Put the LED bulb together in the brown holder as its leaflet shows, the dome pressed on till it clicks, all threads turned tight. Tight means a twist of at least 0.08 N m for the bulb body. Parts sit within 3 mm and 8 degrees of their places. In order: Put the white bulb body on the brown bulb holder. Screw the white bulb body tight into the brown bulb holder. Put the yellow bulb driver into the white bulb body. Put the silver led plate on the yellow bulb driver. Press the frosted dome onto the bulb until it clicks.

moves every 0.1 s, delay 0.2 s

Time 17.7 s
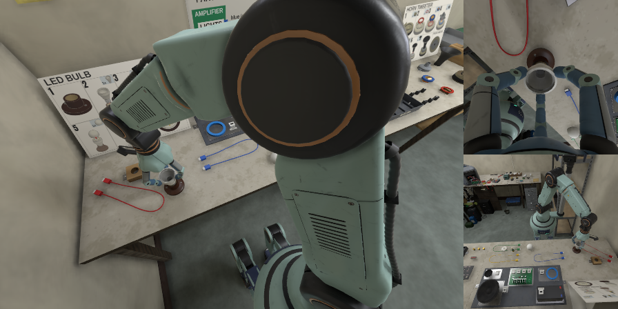C556 R446625315499600500568501573050t500467646i528516647m471516647e513519280 E477556

R499501499500532499500t500503499i497498499m503497499
R499500499500512500500t500499500i501501500m499501500
Rt500497500i502502500m497501500
Rt500495500i504502500m495502500
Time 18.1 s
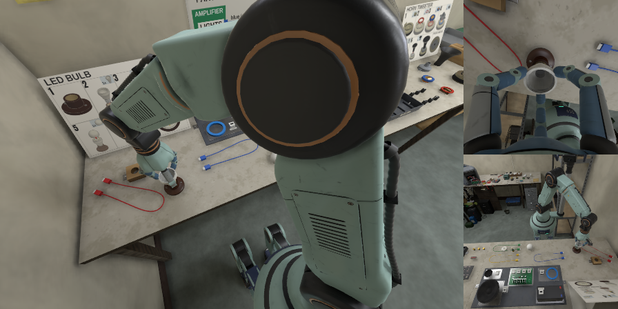C556 R446625315500600500599500512051t500466646i529516647m471517647e513519280 E477556

Rt500494500i505503500m495502500
Rt500497500m497502500
Ri502502500
R500500500500496500500
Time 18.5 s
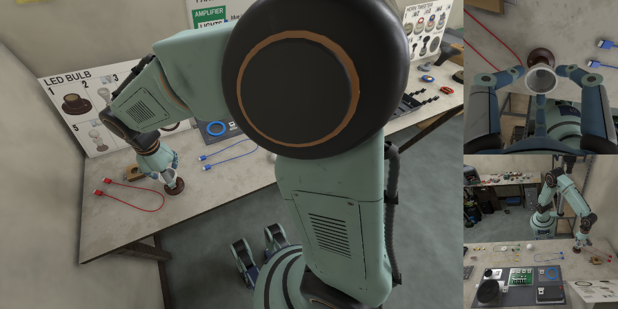C556 R446625315500600500600500510061t500461646i533518647m467519647e513519280 E477556

R500500500500476500500
R500500500500455500500
R500500500500445500500
R500500500500445500500
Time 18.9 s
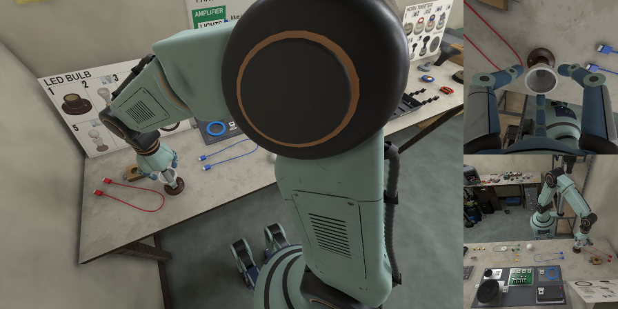C556 R446625315500600500597500525064t500460646i534520647m466520647e513519280 E477556

R500500500500445500500
R500500500499444501500
R500500500499444500500
R500500501500444500500
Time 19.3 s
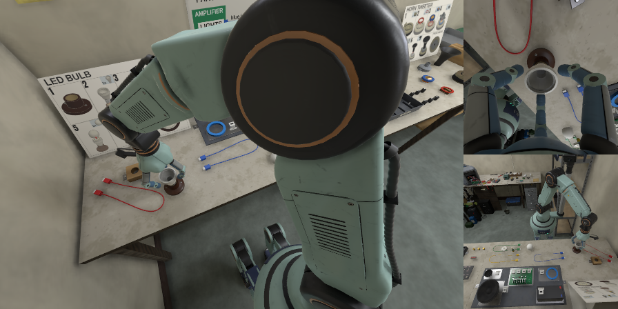C556 R446625315500600500546500589064t500460646i534520647m466520647e513519280 E477556

R500500500500444500500
R501500500499445500500
R500500500499444500500
R500500500500444500500
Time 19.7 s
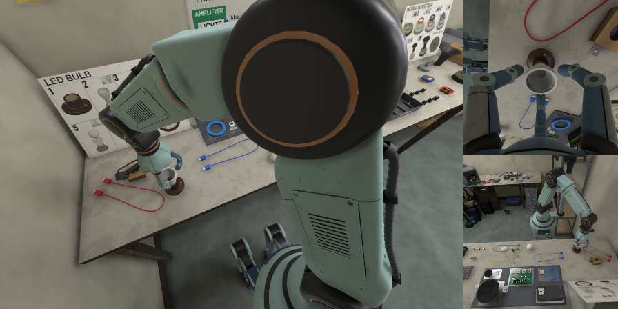C556 R446625315500600500463500593064t500460646i534520647m466520647e513519280 E477556

R500500500500444500500
R500500500499445500500
R500500500499443500500
R500500500500443501500
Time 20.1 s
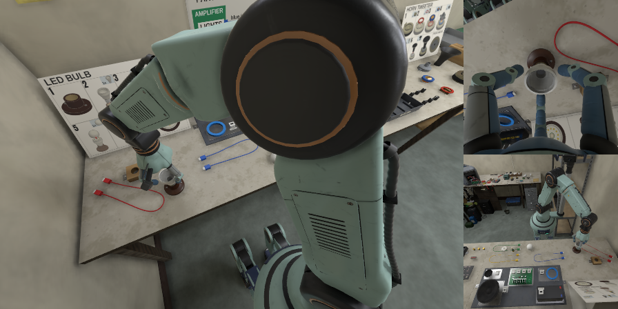C556 R446625315500600500406500534064t500460646i534520647m466520647e513519280 E477556

R500500500500444501500
R500500500500445500500
R500500500500445500500
R500500500500449500500t500504500i496497500m504497500
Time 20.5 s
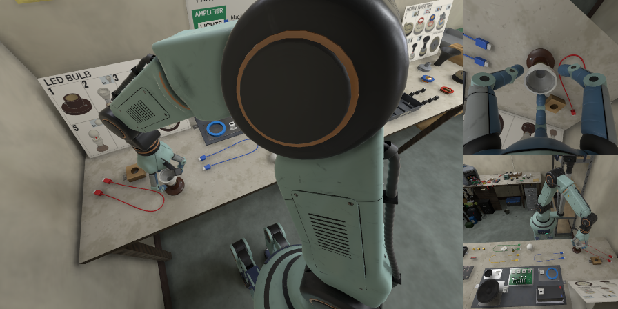C556 R446625315500600500413500450064t500460646i534520647m466520647e513519280 E477556

R500500500500467500500
R500500500500488500500t500504500i495497500m505497500
Rt500504500i495497500m505497500
R500500500t500504500i495497500m505497500
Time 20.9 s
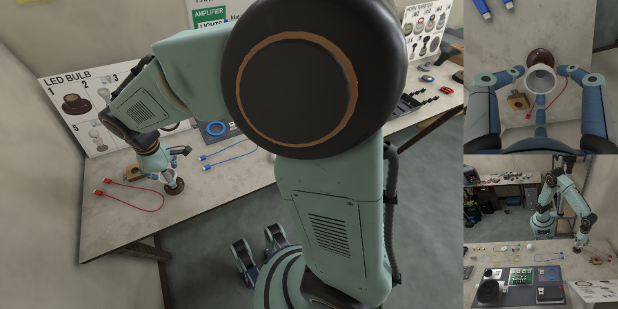C556 R446625315500600500466500406058t500463646i532518647m468518647e513519280 E477556

Rt500499500i499500499m501499499
Rt500504499i494497498m506497498
Rt500508498i489494496m512493496
Rt500512497i485492495m515491495
hold
Rt500510497
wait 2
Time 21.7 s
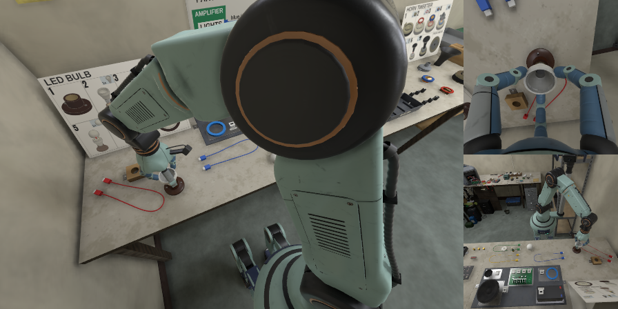C556 R446625315500600500467500406050t500466646i528516646m471517647e513519280 E477556

R500500500500524500500
R500500500500547500500
R500500500500555500500
R500500500500556499500
R500500500500556499500
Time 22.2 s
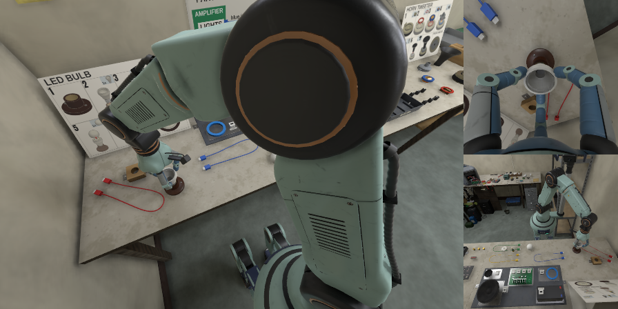C556 R446625315500600500429500430050t500466646i528516646m471517647e513519280 E477556

R500500500500557500500
R500500500500556500500
R500500500500555500500
R500500500501556500500
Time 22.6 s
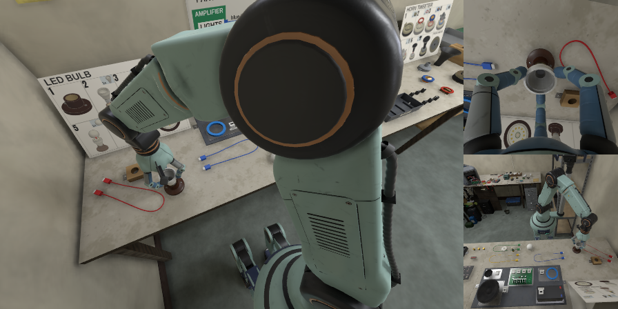C556 R446625315500600499400500508050t500466646i528516646m471517647e513519281 E477556

R501500500501556500500
R501500500500556500500
R500500500500555500500
R500500500500557500500
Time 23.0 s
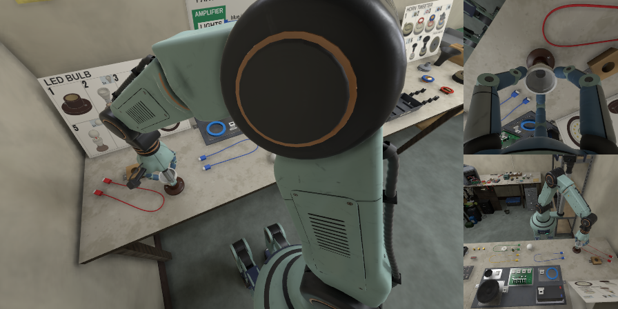C556 R446625315500600500440500580050t500467646i528516646m471517647e513519280 E477556

R500500499500556500500
R500500499500555500500
R500500499500556500500
R500500499500556499500
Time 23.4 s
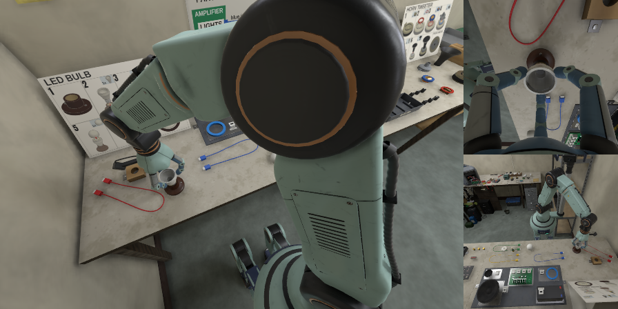C556 R446626315499600500522500598050t500467646i528516646m471517647e513519280 E477556

R500500499500555499500
R500500499501556500500
R500500499501553500500t500507498i490494497m510493497
R500500499500531500500t500503499i496498499m504497499
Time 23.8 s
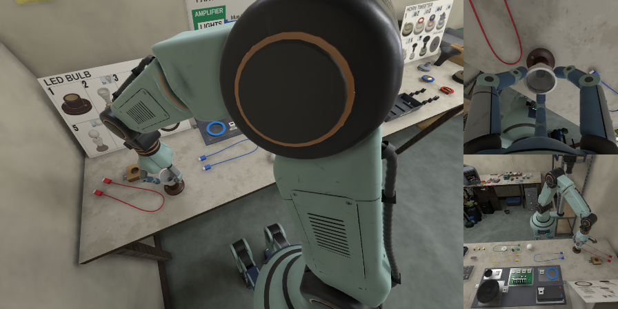C556 R446626315500600500588500547050t500467646i528516646m471517647e513519280 E477556

R499500500500510500500t500499500i501501500m499501500
Rt500497500i502502500m497502500
Rt500495500i504502500m496502500
R500500500
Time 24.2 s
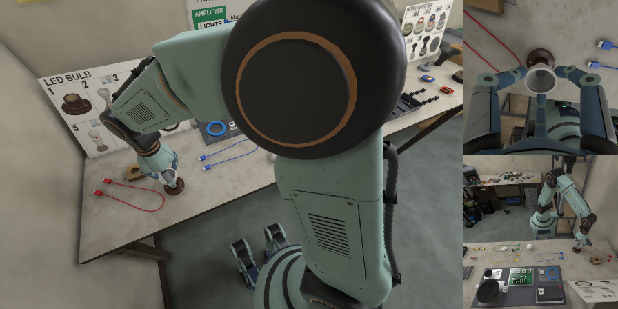C556 R446626315500600501599500510053t500466646i530517647m470518647e513519280 E477556

Rt500498500i503502500m497501500
Rt500499500i502501500
R500500500500496500500
R500500500500477500500
R500500500499456500500
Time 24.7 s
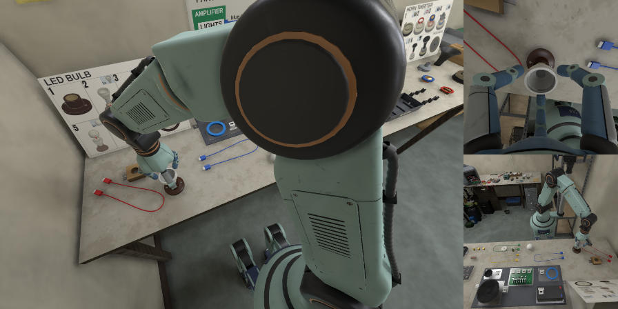C556 R446626315500600501599500510062t500461646i534519647m466520647e513519280 E477556

R500500500499446500500
R500500500500445500500
R500500500500445500500
R500500500499444500500
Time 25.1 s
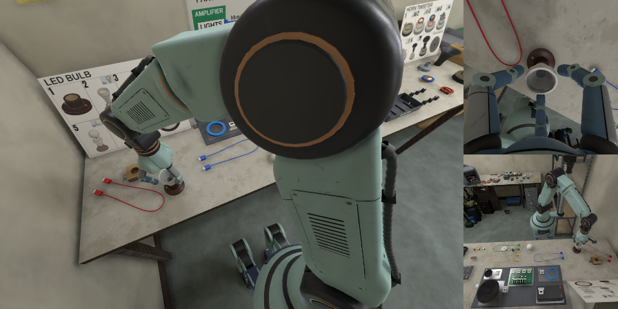C556 R446626315500600500578500562063t500461646i534519647m466520647e513519281 E477556

R500500500499443501500
R500500500500444501500
R500500500500444500500
R500500500500444500500
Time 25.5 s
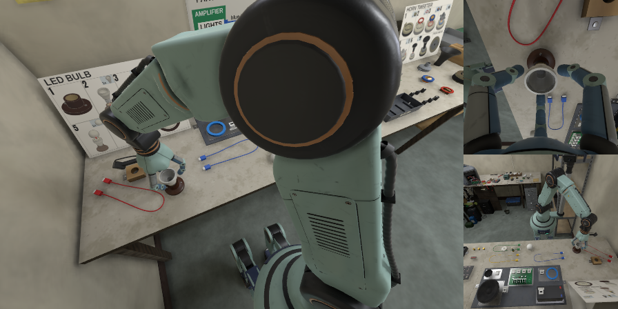C556 R446626315500600500504500600063t500461646i534519647m466520647e513519281 E477556

R500500500499445500500
R500500500499444500500
R500500500500444500500
R500500500500444500500
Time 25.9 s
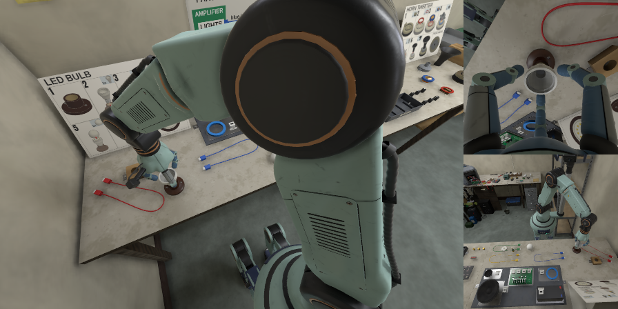C556 R446626315500600500428500569063t500461646i534519647m466520647e513519281 E477556

R500500500500444500500
R500500500500444500500
R500500500500445500500
R500500500499444500500
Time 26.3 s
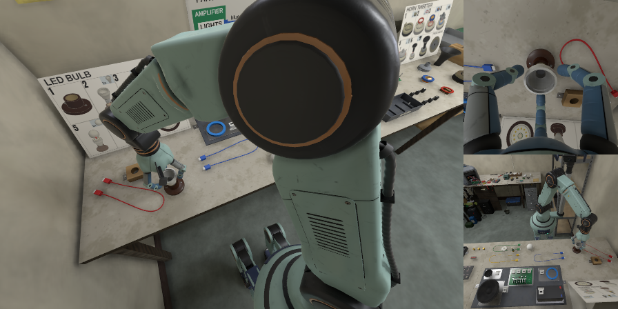C556 R446626315500600500400500490063t500461646i534519647m466520647e512519281 E477556

R500500500499444500500
R500500500500448500500t500504501i495498500m505497500
R500500500500467500500
Rt500505500i495497500m505497500
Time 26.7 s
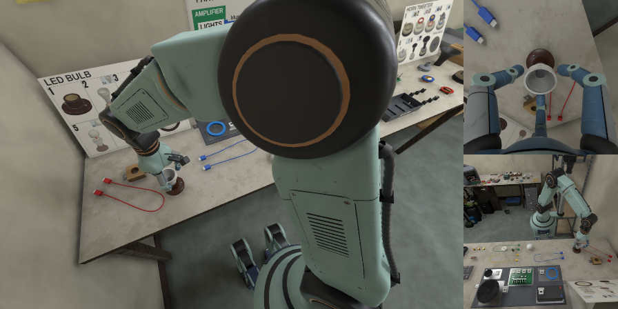C556 R446626315501600500441500419063t500461646i534519647m466520647e512520281 E477556

Rt500506500i496497500m505497500
Rt500502499i499499499m502499499
Rt500506499i493496498m507496498
Rt500510497i488493496m512493496
Rt500512496i485491495m515491495
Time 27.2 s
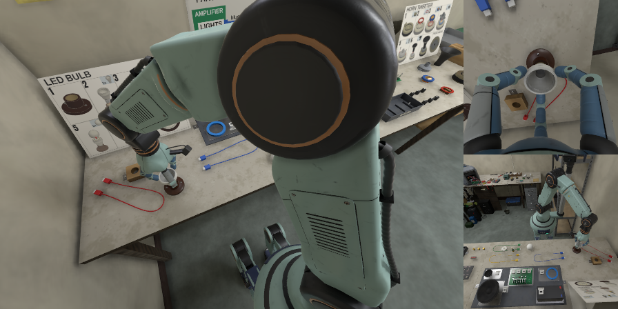C556 R446626315501600500467500406052t500466647i529517646m471517647e512519281 E477556

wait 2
R500499500500521500500i486492495
R500500500500542500500m514492495
R500500500501549500500
R500500500501549500500
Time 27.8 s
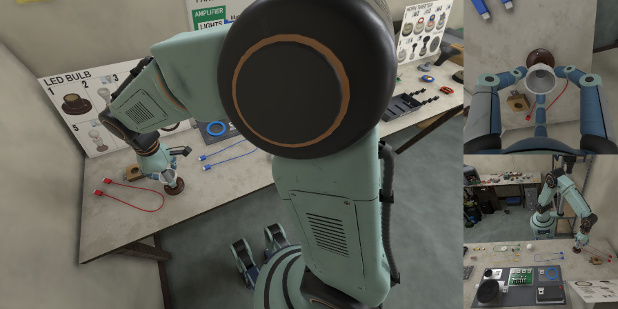C556 R446626315501600500455500411051t500467646i529516646m471517647e512520281 E477556

R500500500500549500500
R500499500500549500500
R500500500500550500500
R500500500500549500500
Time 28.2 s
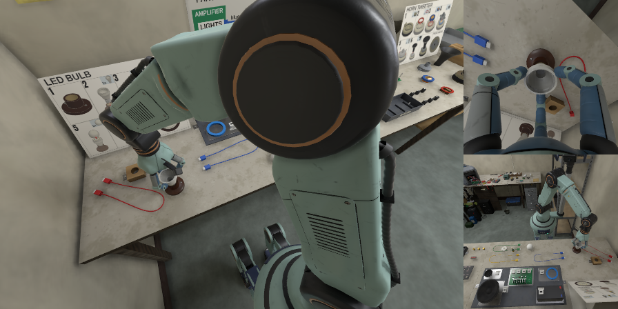C556 R446626315500600500406500465050t500467646i529516646m471517647e512519281 E477556

R500499500500549500500
R500500500500550499500
R500500499500549499500
R500500499501550500500i485494495
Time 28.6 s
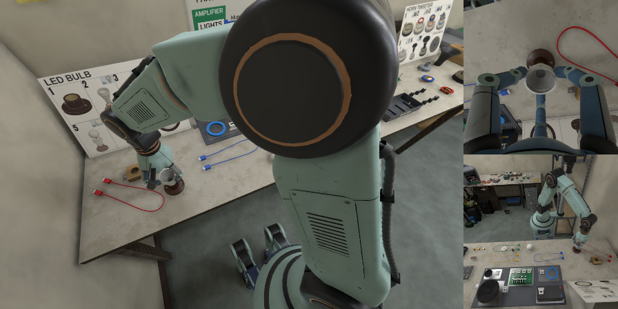C556 R446626315500600499408500540050t500467646i529516646m471517647e513519281 E477556

R500500500501550500500
R500499500500550500500
R500499500500549500500
R500500500500548500500
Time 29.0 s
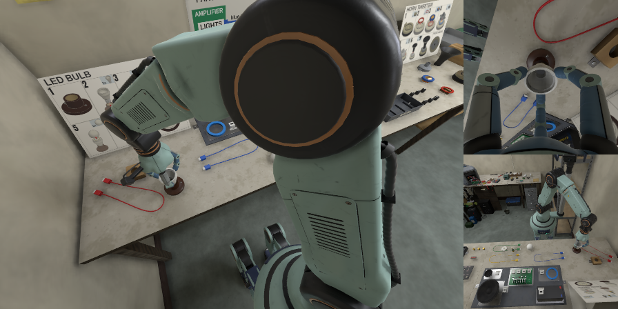C556 R446626315500600500461500592050t500467646i528517646m471517647e513519281 E477556

R500500500500543500500
R500500500500538499500
R500499499500531499500
R500499499500524500500
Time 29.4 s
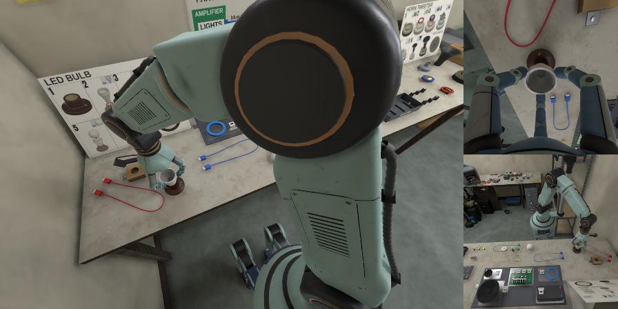C556 R446626315499600500531501595050t500467646i528517646m471517647e513519281 E477556

R500500500500522500500
R500500500500522500500
R500499500500521500500
R500499500500521500500
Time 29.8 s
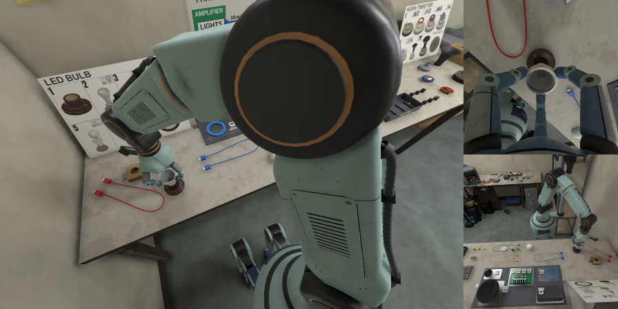C556 R446626315499600500567501574050t500467646i528517646m471517647e513519281 E477556

R500500500500521500500
R500500499501522499500
R500499500500522499500
R500500500500522500500
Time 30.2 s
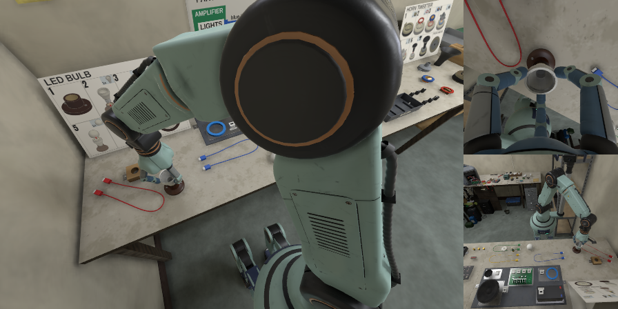C556 R446626315499600500587501548050t500467646i528517646m471517647e513519281 E477556

R500500500500522500500
R500499500500521500500
R500500500500495500500t500510497i483497495m512488494
Ri481499495m510485495
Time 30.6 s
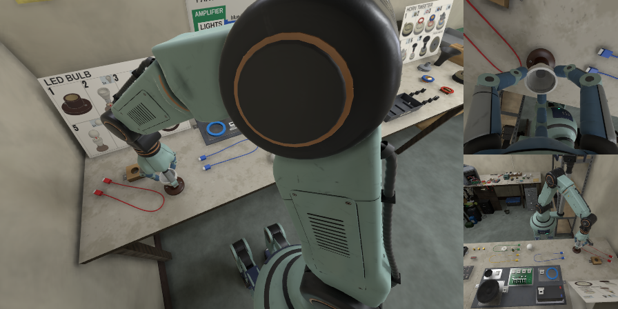C556 R446626315500600500598500517050t500467646i530515646m473519647e512519281 E477556

hold
hold
hold
R500500499500503500500
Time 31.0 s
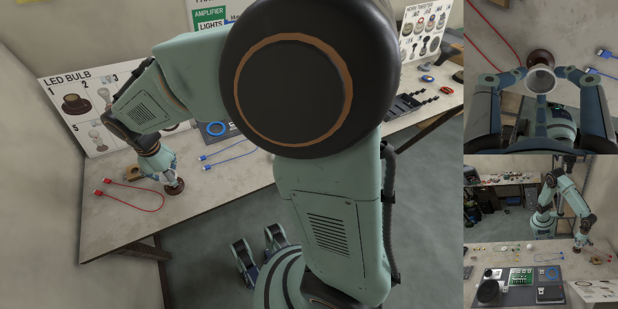C556 R446626315500600500597500522050t500467646i528517646m472518647e513519280 E477556

R500500499500505500500t500507498i488497496m510491496
R500500499500504500500t500502499i496499499m503497499
Rt500499500i501501500m499500500
Rt500497500i502502500m497501500
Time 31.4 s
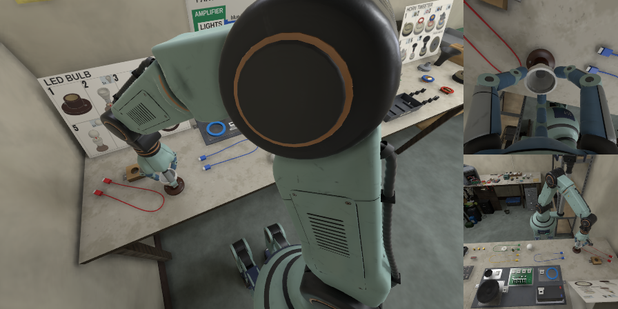C556 R446626315500600501598500518051t500467646i529516646m472519647e513519280 E477556

Rt500495500i503503500m495501500
Rt500496500
Rt500498500m497501500
Rt500499500i501501500m498500500
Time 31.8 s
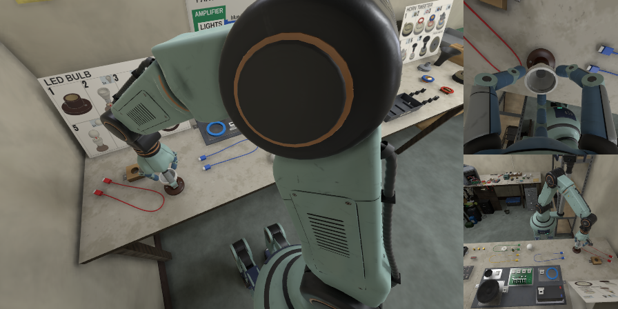C556 R446626315500600500598500517059t500463646i532518646m469520647e513519281 E477556

R500498500i501501500
R500488500
R502479501501501501500t500505500i495497500m505496500
R511478504504504505500t500511500i490494500m510493500
R522481507508507510500t500511500i490494500m510493500
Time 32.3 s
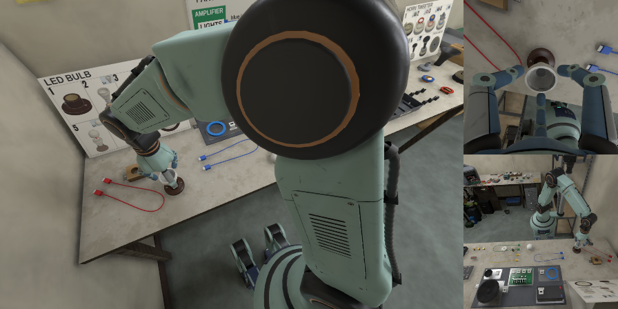C556 R446624315500600500598500517062t500461646i534520646m466520647e514519280 E477556

R536486512512509515500t500511500i490494500m511494500
R547490516514511519500t500503500i498499500m502499499
R552493516514513520500t500504499i494497498m506497498
R549496515512512519500t500504500i496498500m504498500
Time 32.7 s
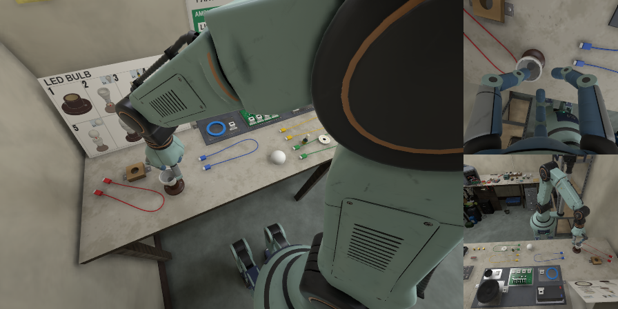C556 R455616319486598513599513509038t500473646i524514647m476513647e529511273 E477556

R537498512508509514500m503498501
R523499509504505508500t500503501i498498501m502499501
R518500508503504506500t500502500i497498499m504498499
R517500507503504506500t500507498i491495496m510494496
